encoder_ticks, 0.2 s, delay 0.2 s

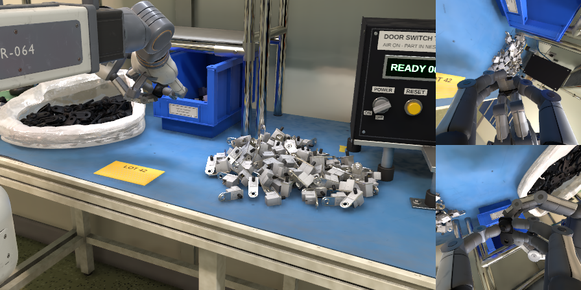R joints 12 89 44 35 -48 -109, 684 -194 160, 73 29 -62, -4 92 38, 17, tips 0 -20 131, 12 13 130, -12 13 130. L joints -15 87 190 53 -63 123, 697 -182 157, 23 -80 -55, 44 -42 80, 13, tips 0 15 144, 12 -11 144, -12 -20 147. Torso joints 614. Camera -230 -625 414, 89 29 -35, 31 -95 1
2180,3056,44,2452,1504,813,17,0,-20,131,12,13,130,-12,13,130,1879,3039,190,2657,1336,3450,13,0,15,144,12,-11,144,-12,-20,147,614

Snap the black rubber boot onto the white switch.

2181,3057,44,2451,1503,814,27,0,-26,131,12,20,130,-12,20,130,1879,3038,190,2657,1337,3448,0,0,-1,137,12,-5,142,-12,-4,141,614
